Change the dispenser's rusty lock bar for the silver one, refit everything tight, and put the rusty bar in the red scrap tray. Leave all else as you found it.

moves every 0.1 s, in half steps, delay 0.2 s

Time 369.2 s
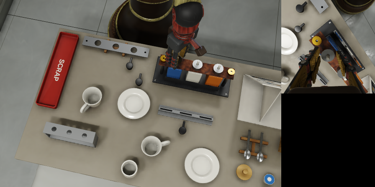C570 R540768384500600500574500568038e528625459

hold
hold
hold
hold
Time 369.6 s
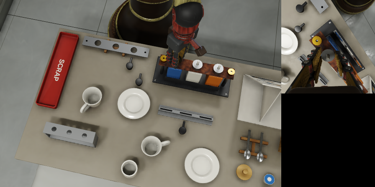C570 R540768384500600500574500568034e528625459

hold
R500496502500470500500
R500496502500438500500
R500496502500410500500
R500496502500394500500
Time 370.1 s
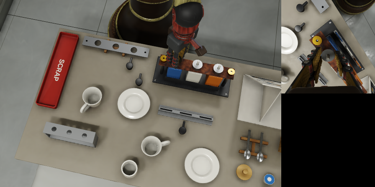C570 R540768384500600500569500573034e528625459

R500494502500386500500
R499494504500384500500
R499494504498384500500
R500494502500384500500
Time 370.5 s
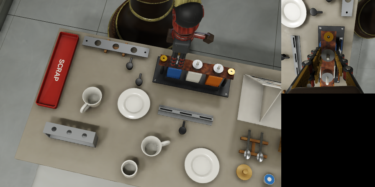C570 R540768384500600500504500600034e529625458

R500494502500384500500
R500494502500384500500
R500494502500386500500
R500494502500386500500
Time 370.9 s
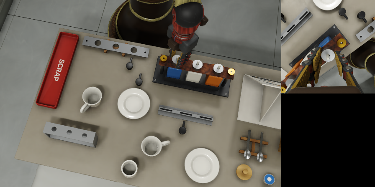C570 R540768383500600500429500570034e529625459

R500494502500384500500
R499494504500384500500
R499494504500384500500
R499494504500384500500
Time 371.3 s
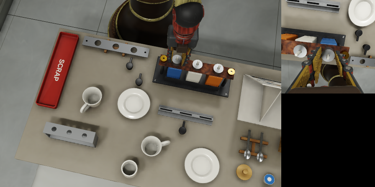C570 R540768383500600500400500495034e528625459

R499494504500384500500
R499494504500384500500
R499494504500384500500
R499492504500386500500
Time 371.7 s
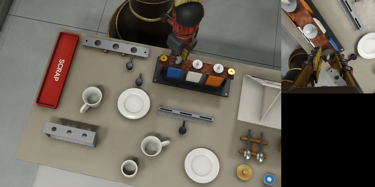C570 R540768383500600500445500417034e528625459

R499492504500386500500
R499492504500384500500
R499492504500384500500
R500492502500384500500
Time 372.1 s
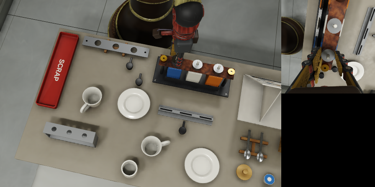C570 R540768384500600500514500401034e528625459

R500492502500384502500
R499494504500388502500
R501498504500410500500
R499498504500436498500
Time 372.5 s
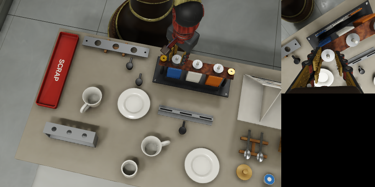C570 R540767383500600500588500452034e529625459

R500496502500466500500
hold
hold
hold
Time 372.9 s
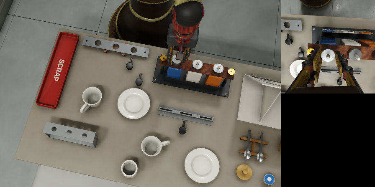C570 R540767384500600500599500489034e528625459

R499490504
R499480504
R499464504
R499452504500502500500
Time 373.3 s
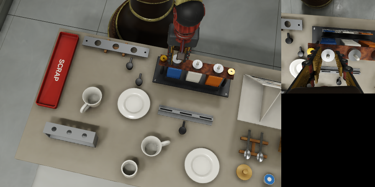C570 R540766384500600500599500490034e529625460

R498446502500512500500
R494450501500526498500
R480468500500538498500
R461484500500546500500
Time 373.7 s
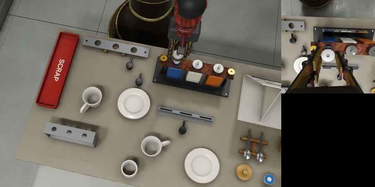C570 R539758384500600500599500484034e528621464

R439494500500560500500
R423496497500576500500
R407496497500590500500
R397498496500598502500
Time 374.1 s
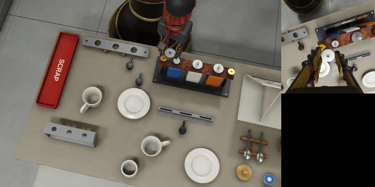C570 R530755383501600500586499448034e524619465

R393496495500602502500
R395498495502604502500
R405506497502606502500
R414518499500606502500
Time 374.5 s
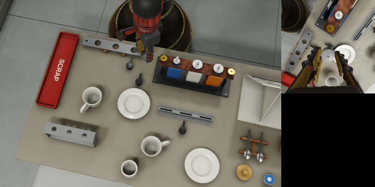C570 R509755381501600500531499405034e515620464

R433536499500604502500
R451554500500604502500
R471576500500604502500
R485588501500604502500
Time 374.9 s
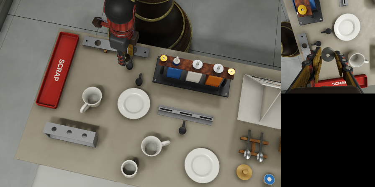C570 R492762380501600500449501414034e506625459

R496598501500604500500
R501600504498604500500
R501594504498596502500
R501582504498584502500
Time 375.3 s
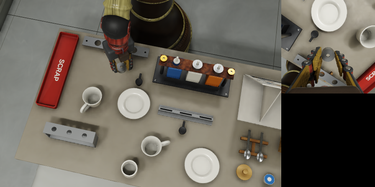C570 R490780380500600501407501463034e504633452

R502564502498562500500
R502550502498540500500
R502532502498520500500
R501520504500506500514
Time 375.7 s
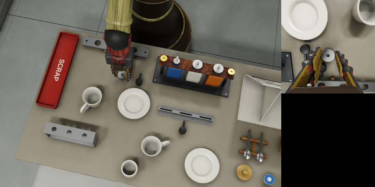C570 R490797380500600500401500516034e502643445

R502508502
hold
R500496502498500500500
R500496502
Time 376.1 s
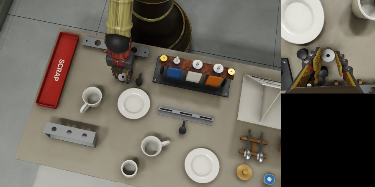C570 R490801380500600500402500521034e502647442

hold
hold
hold
hold
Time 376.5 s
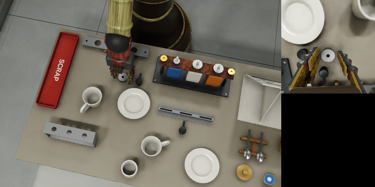C570 R490801380500600500402500522048e502647442

hold
R500488502
R500478502
R500458502500508500500
R499440504500520500500
R500416502500538500500
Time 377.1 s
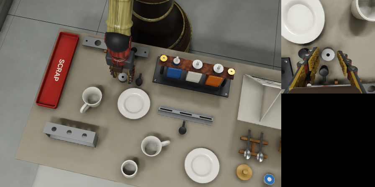C570 R490798380500600500402500522048e502646443

R501400504500556500500
R504386503500570500500
R510380502500578498500
R526390501502584498500
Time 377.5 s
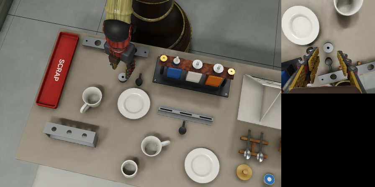C570 R490781380500600499414500551048e504636450

R547410501502586498500
R573434501502586500500
R596456501502584498500
R614476503500582498500
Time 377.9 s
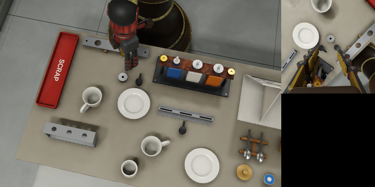C570 R500759380500600499465500594048e510623461

R622490502500582498500
R626496503500580498500
R626496501500578498500
R622496500500576498500
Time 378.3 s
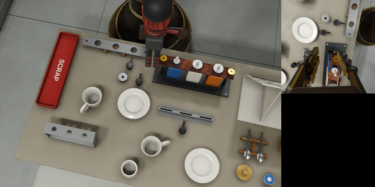C570 R521757380500600500516500599048e518622463

R616496501498574498500
R602496502498564498500
R583496502498554498500
R559504502500544498500
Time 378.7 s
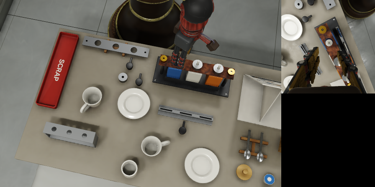C570 R546757380499600500564500577048e530623462

R540512504500534498500
R520526502500526498500
R506536501498522498500
R499542504
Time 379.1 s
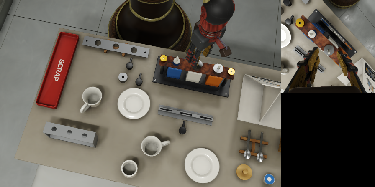C570 R558759380500600500583500555048e536625461

R499540504500506500500
R500530502
R500520502498500500477
R499508504
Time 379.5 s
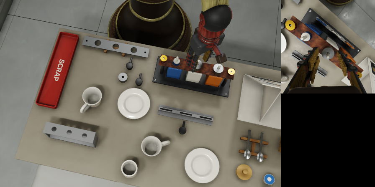C570 R558768380500600500588500548048e537629457

Re506500481
hold
hold
hold
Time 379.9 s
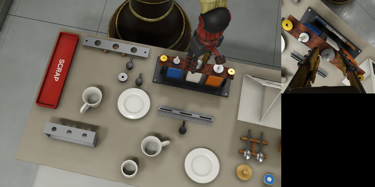C570 R558770380500600500588500548043e538629456

hold
hold
hold
hold
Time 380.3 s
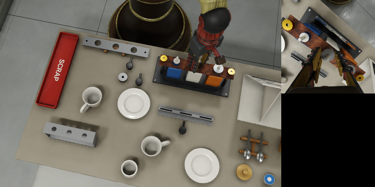C570 R558770380500600500588500548034e538629455

hold
hold
R499496504500468500500
R499496504500432500500
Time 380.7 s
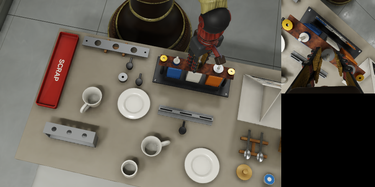C570 R558770380500600500588500548033e538629455

R499496504500402500500
R499496504500388500500
R499496504500380500500
R499496504500376500500
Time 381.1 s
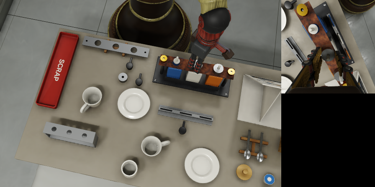C570 R558770380500600500553500585033e538629455

R499496504500376500500
R499496504500376500500
R499496504500378500500
R499496504500378500500
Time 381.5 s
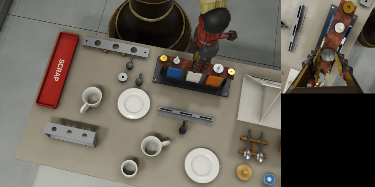C570 R558770380500600500468500595033e538629455

R499496504498376500500
R499496504498376500500
R500496502500376500500
R500496502500376500500
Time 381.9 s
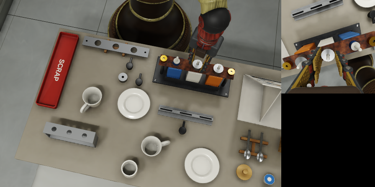C570 R558770380500600500406500535033e537629456

R499496504500378500500
R499496504500378500500
R499496504500376500500
R500496502500376500500
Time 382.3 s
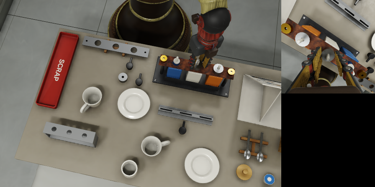C570 R558769379500600500413500450033e538629456

R500496502500376500500
R499496504498378500500
R499496504498378500500
R499496504500376500500
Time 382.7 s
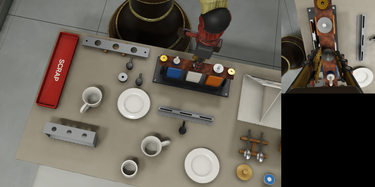C570 R558769379500600500484500401033e538630456

R499496504500376500500
R499496504500376500500
R499496504500376500500
R499496504498382500500
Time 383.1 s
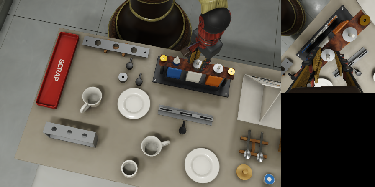C570 R558769379500600500574500433033e537629456

R499496504498404500500
R499496504500432500510
R499496504500464500509
hold
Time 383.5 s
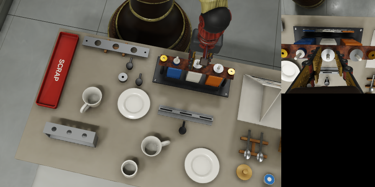C570 R558769380500600500600500491033e537629456

hold
hold
R500496500
R500496500500504500500
